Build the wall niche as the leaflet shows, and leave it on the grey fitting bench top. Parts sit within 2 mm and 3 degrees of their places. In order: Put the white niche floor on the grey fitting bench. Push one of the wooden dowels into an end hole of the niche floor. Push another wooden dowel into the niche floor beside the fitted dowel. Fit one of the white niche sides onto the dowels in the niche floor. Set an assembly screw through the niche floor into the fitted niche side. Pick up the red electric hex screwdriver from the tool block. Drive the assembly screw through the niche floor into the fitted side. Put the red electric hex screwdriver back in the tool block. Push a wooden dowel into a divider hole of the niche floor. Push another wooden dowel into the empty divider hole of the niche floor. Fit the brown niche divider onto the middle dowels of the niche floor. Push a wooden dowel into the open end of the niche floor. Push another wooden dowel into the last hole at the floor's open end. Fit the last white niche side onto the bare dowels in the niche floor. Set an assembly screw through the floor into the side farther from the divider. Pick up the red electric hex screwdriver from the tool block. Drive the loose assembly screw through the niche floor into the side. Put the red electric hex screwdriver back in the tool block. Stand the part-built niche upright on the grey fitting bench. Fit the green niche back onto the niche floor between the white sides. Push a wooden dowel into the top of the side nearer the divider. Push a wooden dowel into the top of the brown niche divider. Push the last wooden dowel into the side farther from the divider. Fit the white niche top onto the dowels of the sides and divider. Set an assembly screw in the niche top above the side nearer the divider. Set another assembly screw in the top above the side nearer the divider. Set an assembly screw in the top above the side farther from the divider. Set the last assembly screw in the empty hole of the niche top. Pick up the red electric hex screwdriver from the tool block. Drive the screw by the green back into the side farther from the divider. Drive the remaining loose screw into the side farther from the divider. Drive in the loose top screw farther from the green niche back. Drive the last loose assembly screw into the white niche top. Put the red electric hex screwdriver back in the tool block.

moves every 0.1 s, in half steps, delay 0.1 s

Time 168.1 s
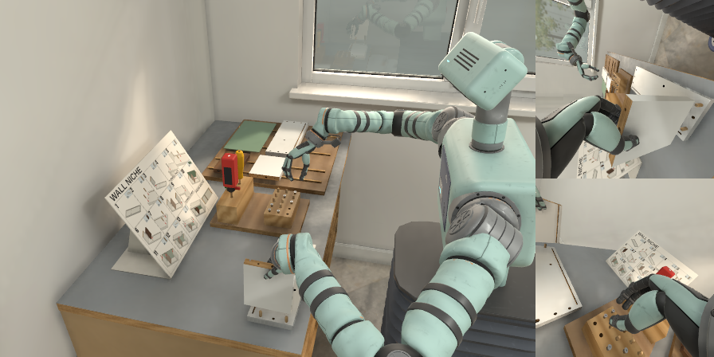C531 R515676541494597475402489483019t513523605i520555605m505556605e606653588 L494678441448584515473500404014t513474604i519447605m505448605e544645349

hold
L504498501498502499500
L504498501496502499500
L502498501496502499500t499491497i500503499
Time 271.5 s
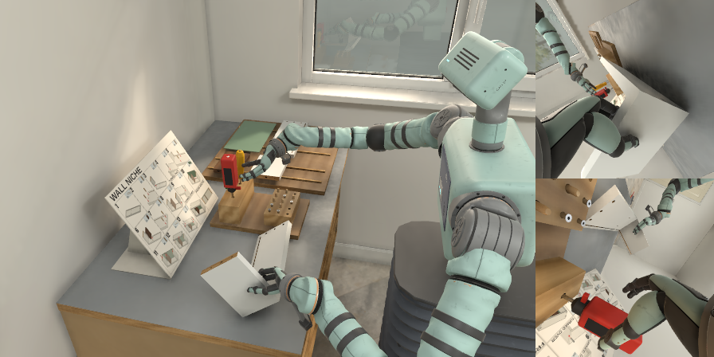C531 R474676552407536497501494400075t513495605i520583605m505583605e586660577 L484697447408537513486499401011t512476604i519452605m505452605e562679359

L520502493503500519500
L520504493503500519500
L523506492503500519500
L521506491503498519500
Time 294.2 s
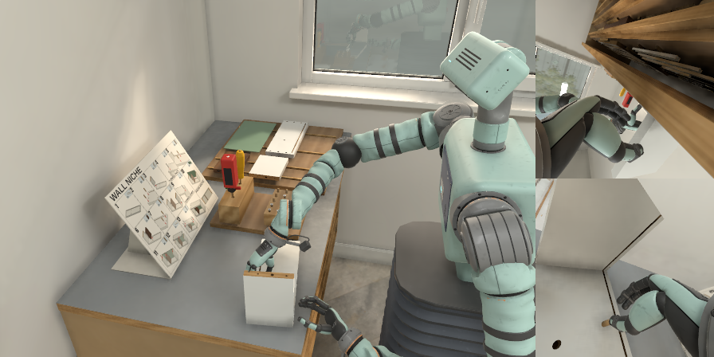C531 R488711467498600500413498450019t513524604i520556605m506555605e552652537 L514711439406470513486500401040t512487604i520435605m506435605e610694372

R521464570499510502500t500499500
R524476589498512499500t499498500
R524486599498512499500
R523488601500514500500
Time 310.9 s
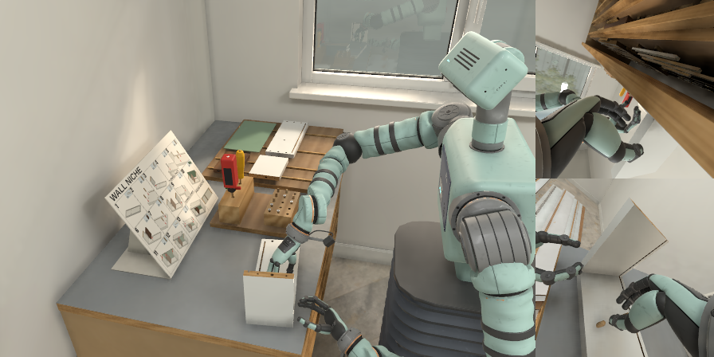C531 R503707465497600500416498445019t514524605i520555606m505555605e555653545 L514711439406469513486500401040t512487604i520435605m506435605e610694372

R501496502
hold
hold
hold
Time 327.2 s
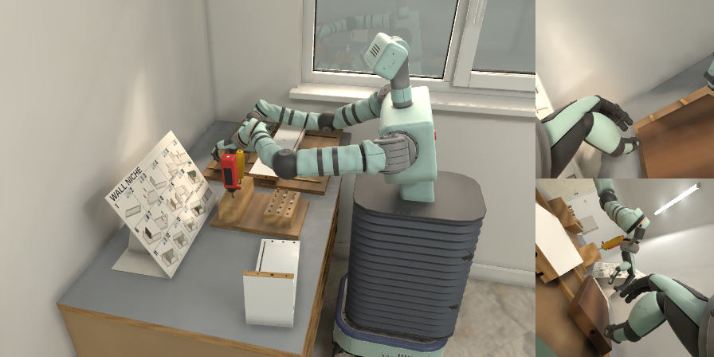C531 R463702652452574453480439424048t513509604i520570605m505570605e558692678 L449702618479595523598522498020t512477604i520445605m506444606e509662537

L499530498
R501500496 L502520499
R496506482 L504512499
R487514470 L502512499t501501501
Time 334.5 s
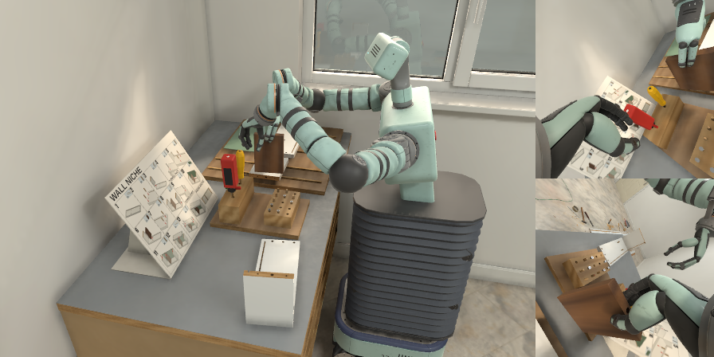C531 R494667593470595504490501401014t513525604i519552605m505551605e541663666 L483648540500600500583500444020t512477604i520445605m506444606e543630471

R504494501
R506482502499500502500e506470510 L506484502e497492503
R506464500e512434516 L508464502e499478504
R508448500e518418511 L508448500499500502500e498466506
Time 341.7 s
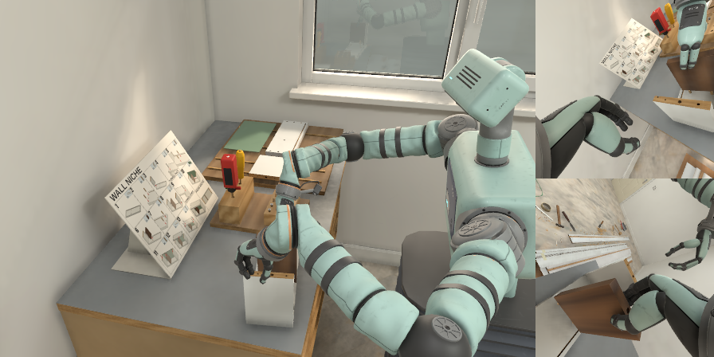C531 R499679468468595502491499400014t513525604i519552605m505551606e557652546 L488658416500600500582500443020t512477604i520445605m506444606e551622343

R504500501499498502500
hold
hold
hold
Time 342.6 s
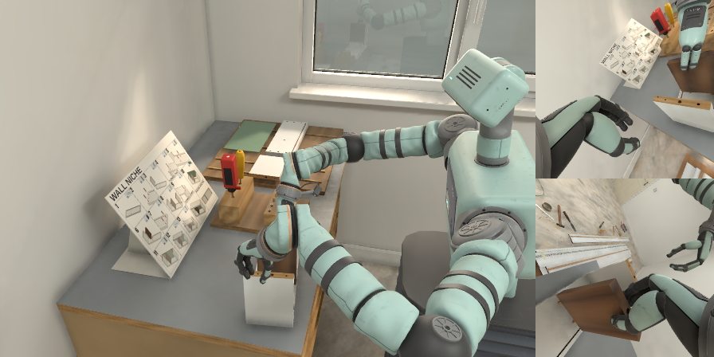C531 R499680468467595501492499400014t513525604i520552605m505551605e558653547 L488658416500600500582500443020t512477604i520445605m506444606e551622343

hold
R503496503
R503498505500498500500
R503500503
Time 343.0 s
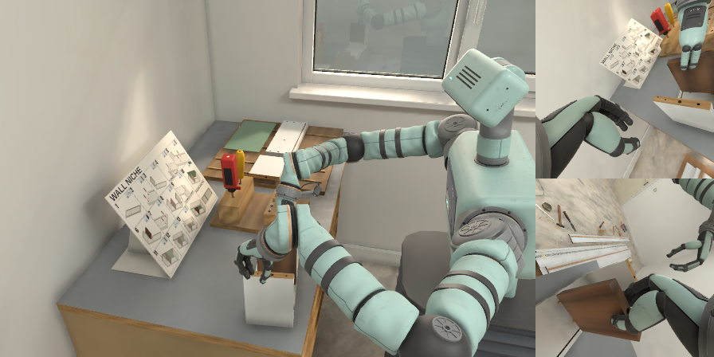C531 R499680468467595501492499400014t513525604i520552605m505551605e558653547 L488658416500600500582500443020t512477604i520445605m506444606e551622343

R503502503
R504502501t500510497i500497500m500495498
R504502501
R504502501
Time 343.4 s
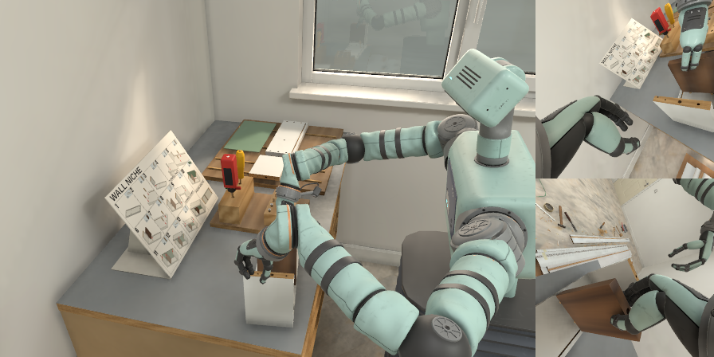C531 R499681469468595501493499400014t513525604i520552605m505551605e558654547 L488658416500600500582500443020t512477604i520445605m506444606e551622343

R502502501
hold
hold
hold
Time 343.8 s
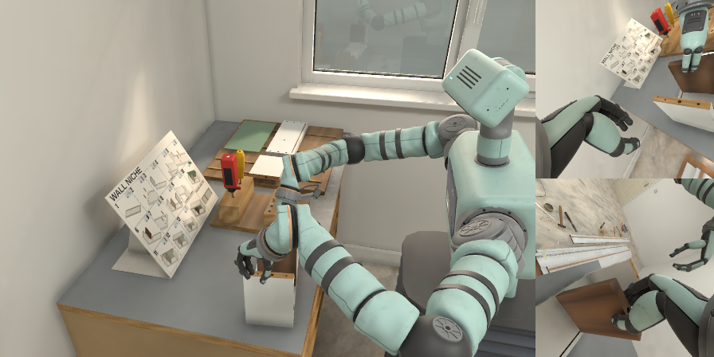C531 R499682468468595501493499400014t512526604i520552605m505552606e558654546 L488658416500600500582500443020t512477604i520445605m506444606e551622343

hold
hold
R503498503
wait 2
Rt501519493i498490496m500489494
Rt504533483i497482492m499482490
Rt506540475i496478489m499478486
R503498503t506540475m497478487
R503504503t505540475m496477487
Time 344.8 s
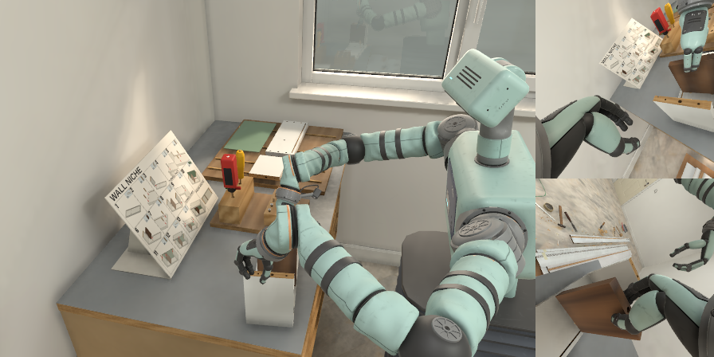C531 R499682469468595501493499400011t513527604i521551605m508551605e558654547 L488658416500600500582500443020t512477604i520445605m506444606e551622343

R503512503
R503518503i495478490
R503520503500500500500
R503522505
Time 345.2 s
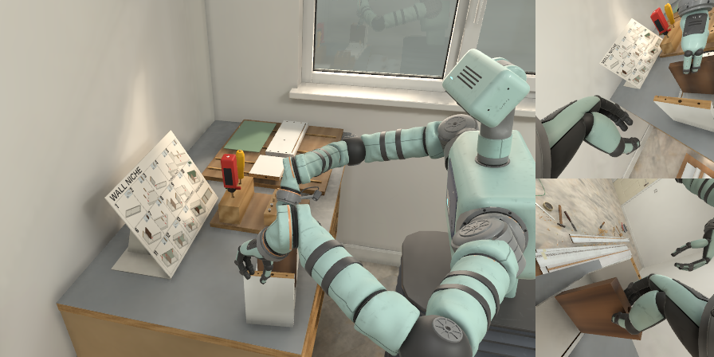C531 R499684468467594501493498400011t512527603i521551605m505551605e559656547 L488658416500600500582500443020t512477604i520445605m506444606e551622343

R501526504
R501528504t508540474i497477489m498477487
R501528504
R501526504
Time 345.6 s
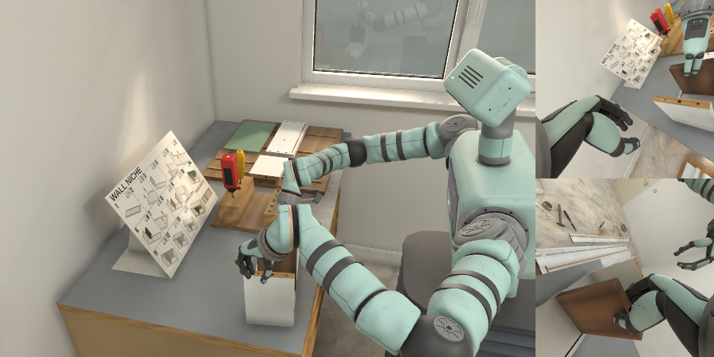C531 R499686468467594500493498400011t511528603i519552605m505551605e559657546 L488658416500600500582500443020t512477604i520445605m506444606e551622344

hold
hold
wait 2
R501514504t504523491i499488496m499488495
R501506502t500501500i500499500m500499500
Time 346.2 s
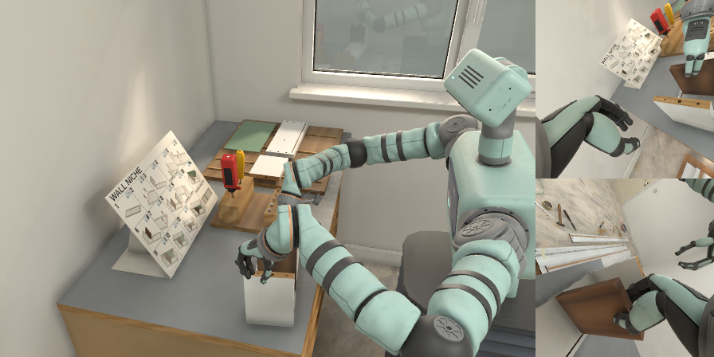C531 R499686468467594500493498400011t511528603i519552605m506551605e559658546 L488658416500600500582500443020t512477604i520445605m506444606e551623344

R501502502t500499500i500501500m500501500
R503496503t500499500i500502500m500501500
Rt500499499m500501499
R504494501t500498499i499502499m500502499
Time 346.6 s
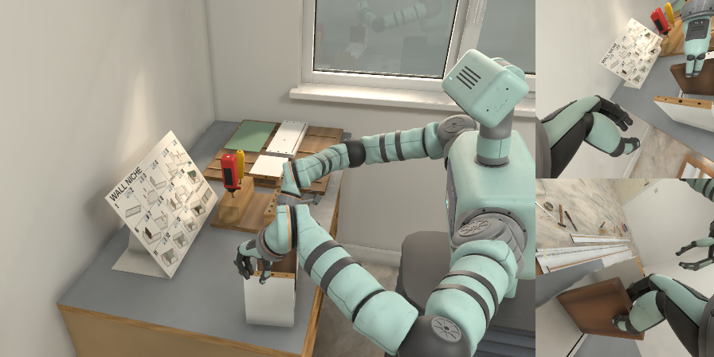C531 R499686468468595501493499400016t511525604i520554605m506554606e559657546 L487658416500600500582500443020t512477604i520445605m506444606e551622344

Rt501491500i500508499m499508499
Ri500510500m499509500
Rt501494501i501507500m499506500
Ri501501501
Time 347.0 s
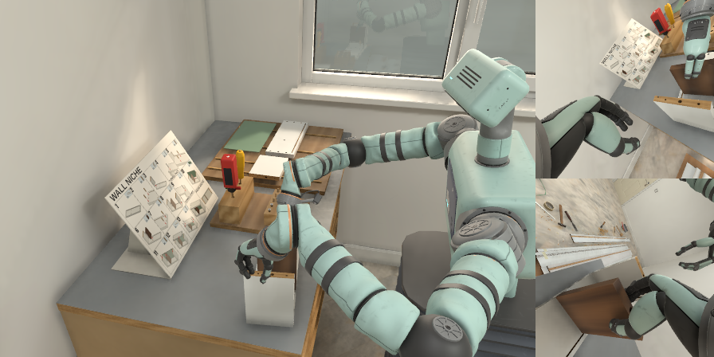C531 R500686468467595501493499400031t512518604i519562605m506561605e559657546 L488658416500600500582500443020t512477604i520445605m506444606e551622343

hold
Rt501500500
R504494501
R504482501
R501470502
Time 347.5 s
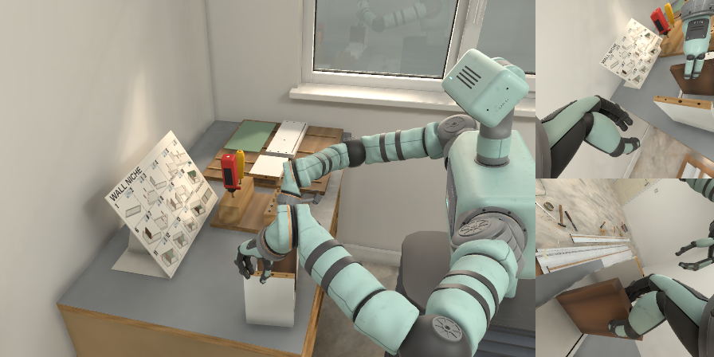C531 R500686468467595501493499400033t512517604i520562606m505562605e559657546 L488658416500600500582500443020t512477604i520445605m506444606e551622343

R501462502
R504458501
R504464501
R504476501
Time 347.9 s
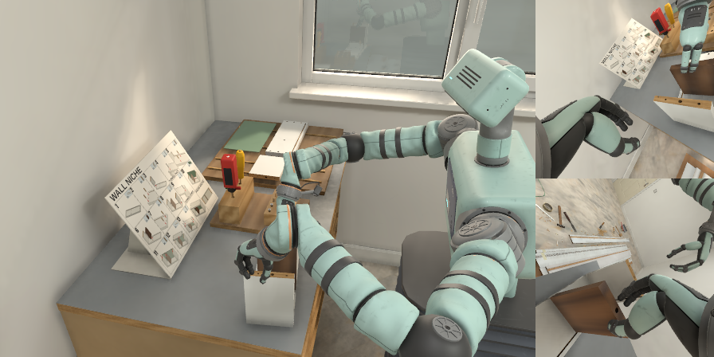C531 R499678468467595501493499400033t513517604i520562606m505562605e558652547 L488658416500600500582500443020t512477604i520445605m506444606e551622343

R502486501
hold
hold
hold
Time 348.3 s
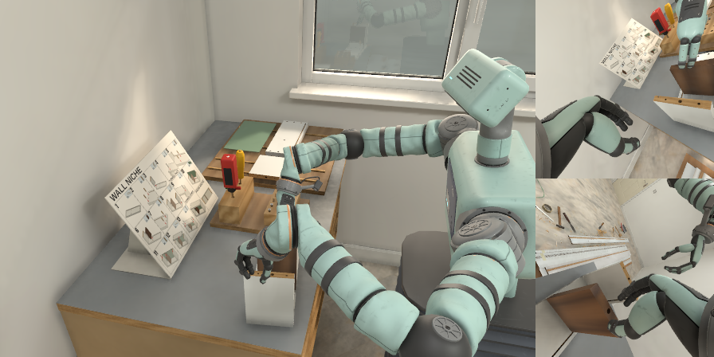C531 R499675468467595501493499400033t513517604i520562606m505562605e557650547 L488658416500600500582500443020t512477604i520445605m506444606e551622343

R504502518498508499500t500504501i500494500m500496501
R503506536497516497500
R501508552495522497500t500504500m500495500
R502512565495528495500i500497499m500498499
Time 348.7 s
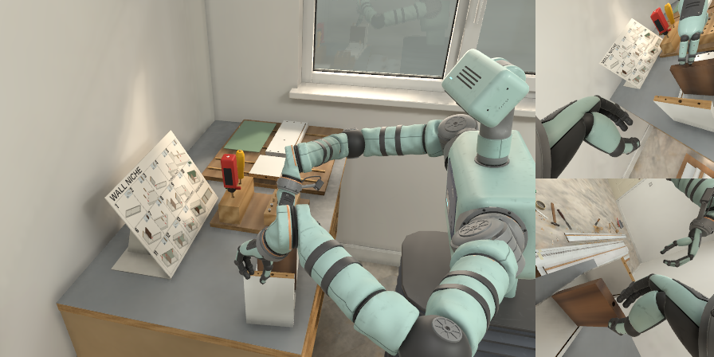C531 R499677473469595502485497401026t513520605i520557606m505559606e559651550 L488658416500600500582500443020t512477604i520445605m506444606e551622343

R500514570495532495500t500506499i499496499m500497499
R500516572494534492500t500501500i500499500m500499500
R501516575494534492500t500504500i500498500m500498500
R501514575495534495500t501506498i500498499m500496499e535514538
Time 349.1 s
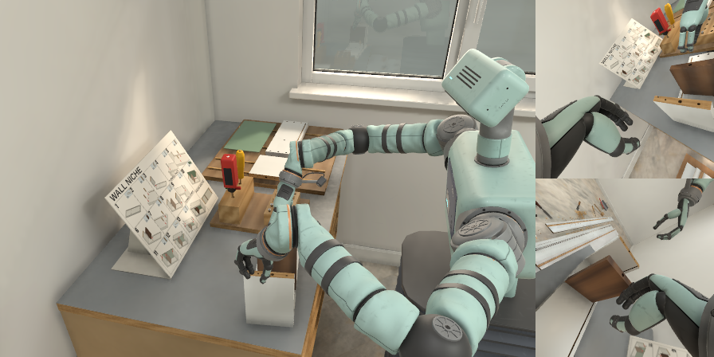C531 R499681489475597505461494408019t513523604i520554605m505556605e565653560 L488658416500600500582500443020t512477604i520445605m506444606e551622343

R501514575495534495500t500499500i500501500m500499500
R501514575494534492500
R501516575494534492500t499496501i500503501
R499516574495534495500
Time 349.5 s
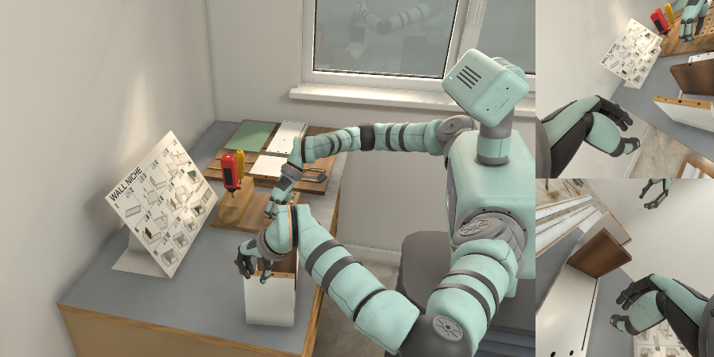C531 R499685506481598506438493422018t513524604i520554605m505555605e573655569 L488658416500600500582500443020t512477604i520445605m506444606e551622343

R499514574495532495500
R501516575495534495500
R501516575496534493500
R499514574494534492500
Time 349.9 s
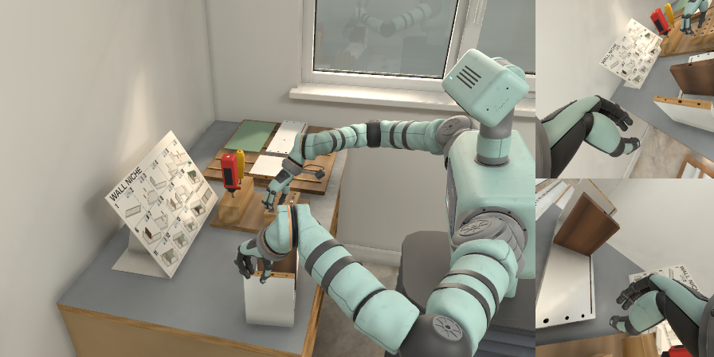C531 R499689522488599506419493441020t513523604i520555606m505555605e581656575 L488658416500600500582500443020t512477604i520445605m506444606e551622343

R500514572493534494500
R502514573495534495500
R501516575495534495500
R499516574495532495500
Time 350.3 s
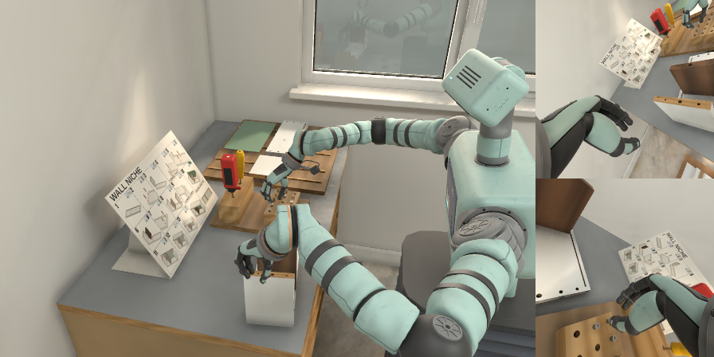C531 R498693539494600503407496465020t513523604i520555606m505555605e587655580 L488658416500600500582500443020t512477604i520445605m506444606e551622343

R499514568496530493500
R501510558495528495500
R501506542497520497500
R501504527501512498500
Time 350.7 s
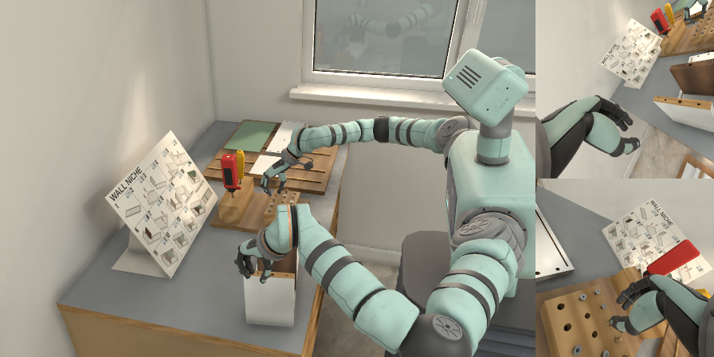C531 R498696553499600500401499486020t512523604i520555606m505555605e590655582 L488658416500600500582500443020t512477604i520445605m506444606e551622343

R503500513501506498500
R503498503500502500500
hold
hold
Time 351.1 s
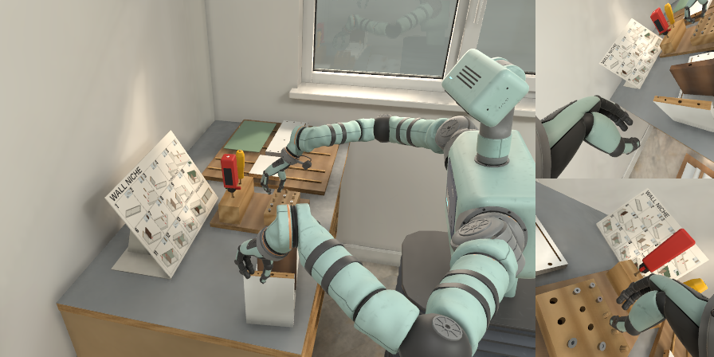C531 R498697555500600500400500490020t513523604i520555606m505555605e591654582 L488658416500600500582500443020t512477604i520445605m506444606e551622343

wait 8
R501498498
hold
hold
hold
R502506501
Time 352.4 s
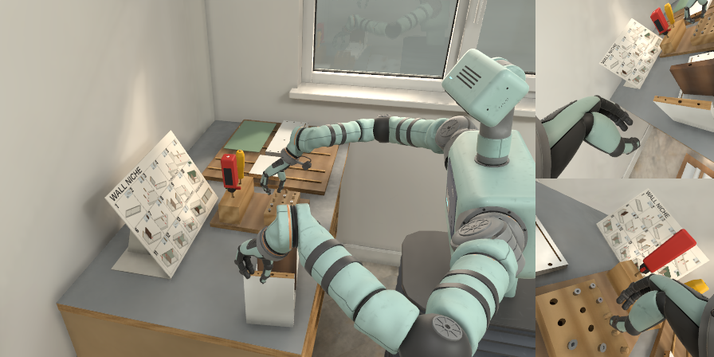C531 R498697555500600500401500490020t513523604i520555606m505555605e591655582 L488658416500600500582500443020t512477604i520445605m506444606e551622343

R501516502
R501522502
R502522501
R502518499
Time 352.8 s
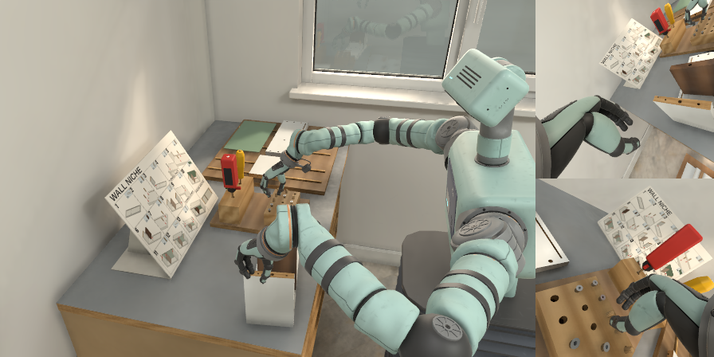C531 R498700555500600500400500490020t513523604i520555606m505555605e591656582 L488658416500600500582500443020t512477604i520445605m506444606e551622343

R502514499
R502508501
hold
hold
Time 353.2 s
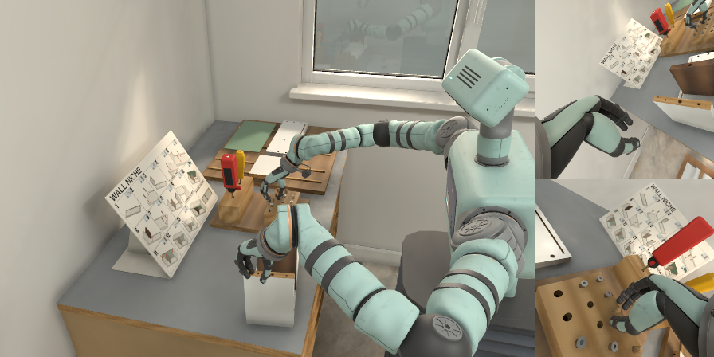C531 R497704555500600500401500490020t513523604i520555606m505555605e591658581 L488658416500600500582500443020t512477604i520445605m506444606e551622343

hold
Rt500505500i500494500m500496500
hold
Ri500494499m500496500
Rt500504500i500495499m500496500
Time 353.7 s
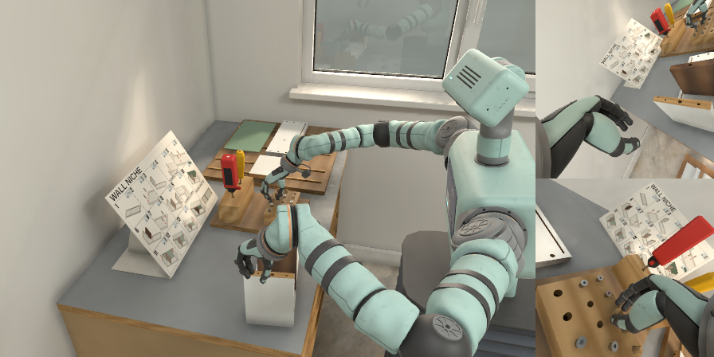C531 R498704555500600500401500490012t513527604i520551606m505552605e591658581 L488658416500600500582500443020t512477604i520445605m506444606e551622343

Rt500504500i500497500m500496500
Rt500501500i500501500m500501500
Rt500504499i499498500m500498500
Rt501508498i499496499m500496499
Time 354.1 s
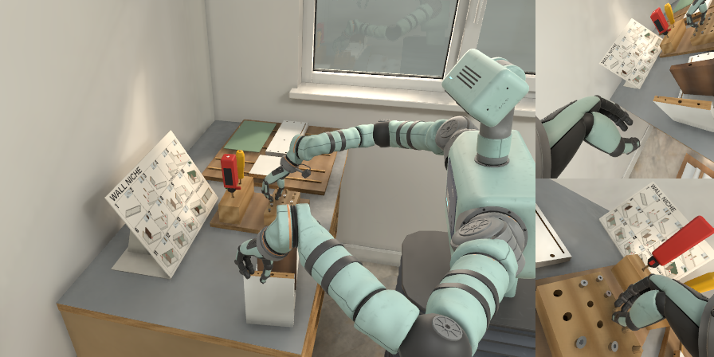C531 R498704555500600500401500490006t513530604i520548605m505549605e591658581 L488658416500600500582500443020t512477604i520445605m506444606e551622343

hold
Rt501505499
Ri499495499
Rt501504499
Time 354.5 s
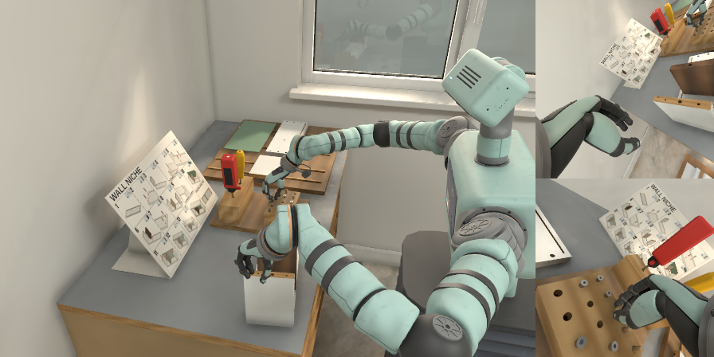C531 R498704555500600500401500490001t512533604i520548606m505545604e591658581 L488658416500600500582500443020t512477604i520445605m506444606e551622343

Ri499494498m500499500
Rt501503499i500495498
R502486501t501502500i500496499m500500501
R504470499i500497499m500501500
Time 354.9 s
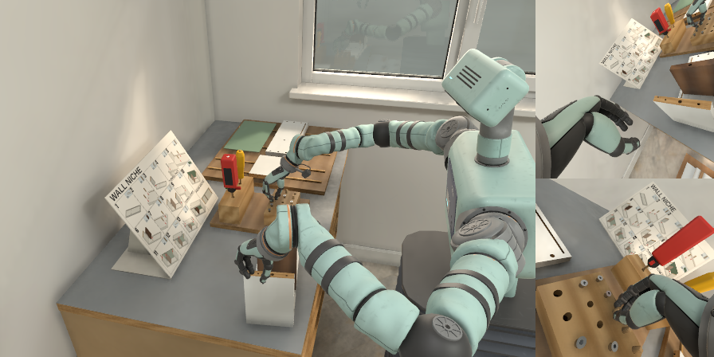C531 R498704555500600500401500490000t512532604i520546605m505544604e591658581 L488658416500600500582500443020t512477604i520445605m506444606e551622343

R503454495t502501499
R500444484t502501499i499498499m500501500
R499452458500498500500
R498476423500496500500m500501501
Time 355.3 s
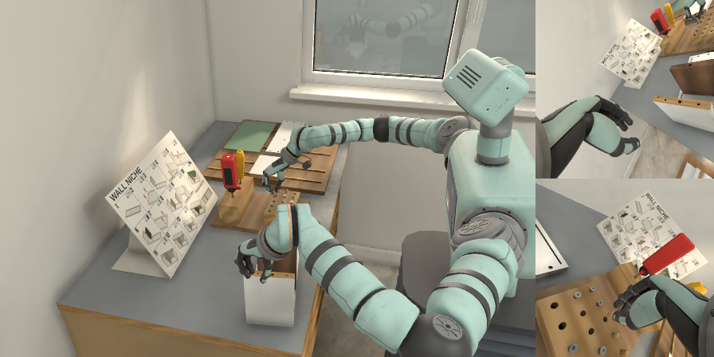C531 R497694553500600500401500490002t512531604i520546605m505545604e590654582 L488658416500600500582500443020t512477604i520445605m506444606e551622343

R495494401500496500500t501506499i499497499m500499500
R494498395500496500500t502508498i499496499m500498499
R496502396498494499500
R497512400498494499500t502505499
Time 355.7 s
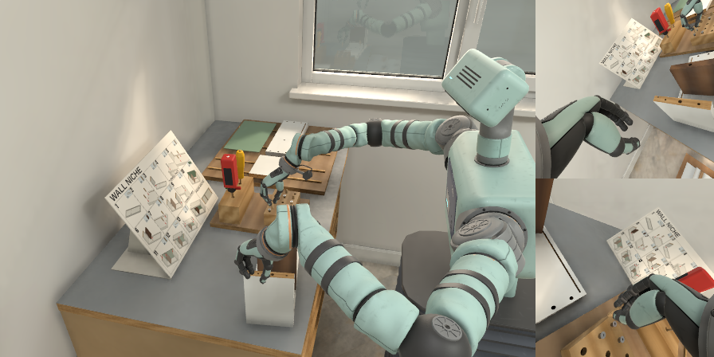C531 R496693531500600500401500487000t513533604i520547606m505544604e582655577 L488658416500600500582500443020t512477604i520445605m506444606e551622343

R498532421t501502499m500501500
R499558458500498500500t501501500
R502562486t501501500i499496499m500501501
R502546499i499497499m500501501
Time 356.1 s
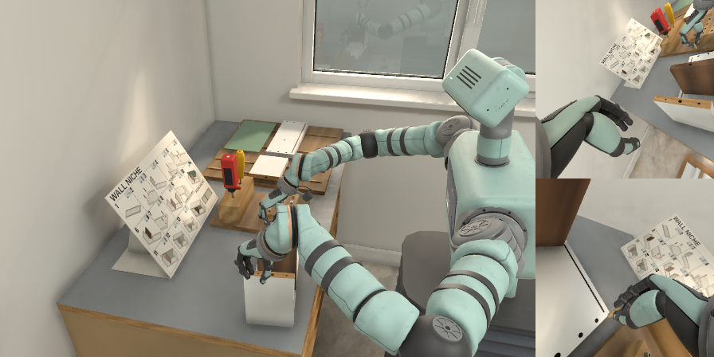C531 R495703517501600500401501484001t512532604i520546606m505545604e576661568 L488658416500600500582500443020t512477604i520445605m506444606e551622343

R504528501t501502500
Ri500498499
Rt501502499
Rm500501500
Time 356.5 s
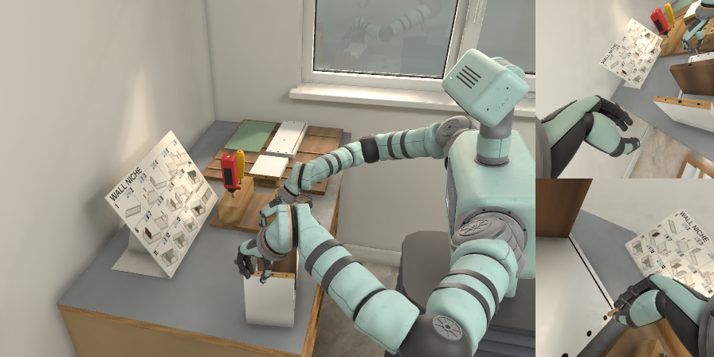C531 R495708517500600500401500484002t512531605i520546606m505545605e577665567 L488658416500600500582500443020t512477604i520445605m506444606e551622343

Rt501501499
hold
Rt501501500
Rt501503500
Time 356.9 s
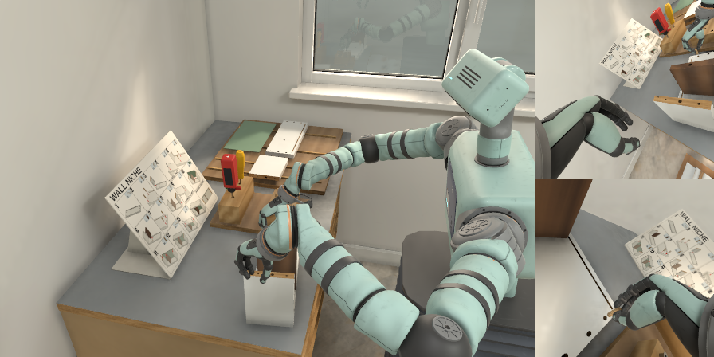C531 R495708517500600500401500484003t512531604i521546605m505546605e577665567 L488658416500600500582500443020t512477604i520445605m506444606e551622343

Rt502505499m500499500
Rt502504499i499498499
hold
Rt501502499
